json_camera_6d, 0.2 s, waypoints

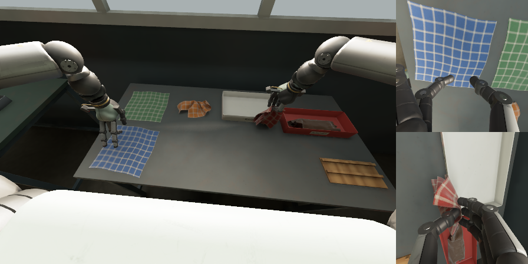R 388 -135 670, 3 29 96, 9 -96 28, 1, tips 0 -14 145, 23 1 145, 0 5 147, -23 -2 146. L -349 -25 604, 0 55 84, 9 -83 55, 30, tips 0 24 145, 23 -102 129, 0 -23 146, -23 -102 129. Base. Head 5 56. Camera 1443, 0 -56 -83
{"right": {"position": [0.388, -0.135, 0.670], "rotation": [-0.996, -0.077, 0.055, 0.089, -0.955, 0.282], "gripper": 0.001, "thumb": [0.000, -0.014, 0.145], "index": [0.023, 0.001, 0.145], "middle": [0.000, 0.005, 0.147], "ring": [-0.023, -0.002, 0.146]}, "left": {"position": [-0.349, -0.025, 0.604], "rotation": [-0.996, -0.073, 0.049, 0.088, -0.833, 0.546], "gripper": 0.030, "thumb": [0.000, 0.024, 0.145], "index": [0.023, -0.102, 0.129], "middle": [0.000, -0.023, 0.146], "ring": [-0.023, -0.102, 0.129]}, "base": [0.000, 0.000, 0.000], "head": [0.086, 0.978]}

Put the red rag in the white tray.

{"right": {"position": [0.390, -0.145, 0.687], "rotation": [-0.995, -0.075, 0.058, 0.086, -0.969, 0.232], "gripper": 0.000, "thumb": [0.000, -0.005, 0.140], "index": [0.023, 0.000, 0.144], "middle": [0.000, -0.003, 0.144], "ring": [-0.023, -0.005, 0.144]}, "left": {"position": [-0.349, -0.025, 0.603], "rotation": [-0.996, -0.073, 0.049, 0.088, -0.833, 0.546], "gripper": 0.030, "thumb": [0.000, 0.025, 0.145], "index": [0.023, -0.102, 0.129], "middle": [0.000, -0.023, 0.146], "ring": [-0.023, -0.103, 0.129]}, "base": [0.000, 0.000, 0.000], "head": [0.086, 0.978]}
